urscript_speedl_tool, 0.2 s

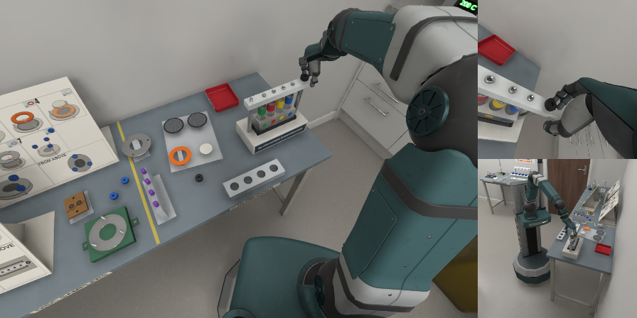R 227 451 584, 13 99 2, -11 0 99, 39, tips 16 22 124, 25 80 126, 6 73 126. Base. Camera 1462, 0 85 53, 100 0 0

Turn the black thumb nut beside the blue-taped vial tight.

speedl(in_tool([-0.006, 0.155, 0.003, 0.00, 0.00, 0.00]), a=5)
rq_move(164)
set_thumb([0.000, 0.000, 0.000])
set_index([0.001, -0.009, -0.003])
set_middle([0.000, 0.010, -0.001])
set_base([0.000, 0.000, -0.01])
